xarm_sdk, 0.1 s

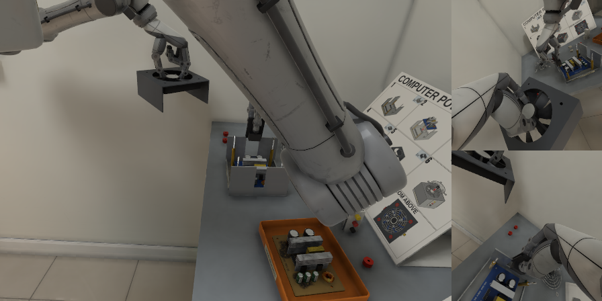R 594 -87 119, -9 -4 -100, 73 68 -9, 4, tips 16 38 134, 26 58 135, 7 58 135, -11 47 60. L 530 164 208, 0 0 -100, -83 56 1, 22, tips 14 -24 134, 16 -75 135, 7 -49 67, -11 -47 60. Base. Camera -1 -447 438, 69 52 -50, 63 -77 7
right.set_servo_cartesian([594.4, -87.0, 119.0, -174.8, -1.8, 132.7])
right.set_gripper_position(33)
right.move_thumb(16.4, 37.8, 134.3)
right.move_index(26.4, 57.7, 135.1)
right.move_middle(6.9, 58.3, 135.0)
right.move_ring(-10.8, 46.6, 60.1)
left.set_servo_cartesian([530.1, 163.8, 207.7, 179.7, 0.0, -124.3])
left.set_gripper_position(179)
left.move_thumb(14.2, -23.9, 133.6)
left.move_index(16.5, -75.2, 135.0)
left.move_middle(6.8, -48.8, 67.5)
left.move_ring(-10.9, -46.9, 60.3)
base.move(0.0, 0.0, 0.0)

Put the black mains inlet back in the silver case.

right.set_servo_cartesian([593.4, -87.1, 119.1, -174.8, -1.8, 135.2])
right.set_gripper_position(0)
right.move_thumb(13.4, 58.7, 126.3)
right.move_index(23.3, 46.8, 130.5)
right.move_middle(6.1, 49.9, 130.8)
left.set_servo_cartesian([529.7, 164.0, 208.9, 179.7, 0.0, -124.3])
left.set_gripper_position(56)
left.move_thumb(5.2, -52.9, 124.0)
left.move_index(20.4, -47.7, 125.3)
left.move_middle(6.9, -48.1, 67.7)
left.move_ring(-10.9, -47.0, 60.3)
